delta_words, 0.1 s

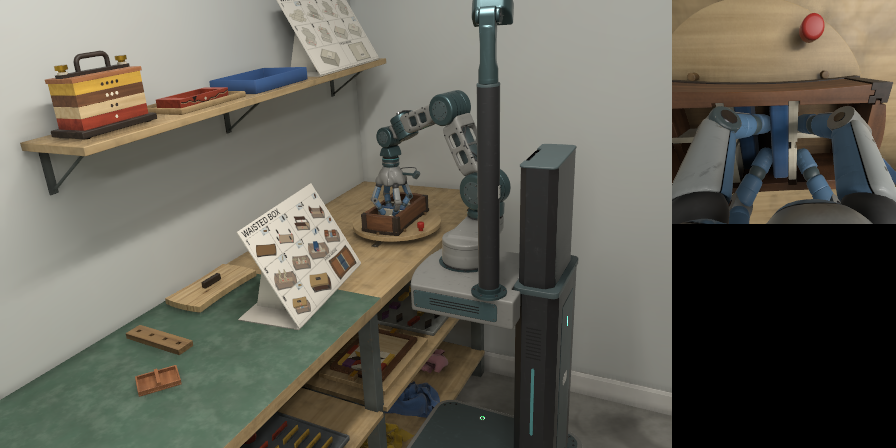R 133 733 2054, -3 100 -4, -97 -4 -22, 45, tips 0 -31 157, 31 0 157, 0 33 157, -31 0 157. Base. Camera 817, -3 35 94, 100 9 0

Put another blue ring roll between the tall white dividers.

R left 1 down 7 near 2 tipaway 5 tipright 3 close 3t500501500i498500499m500498500r501500501 B500500500
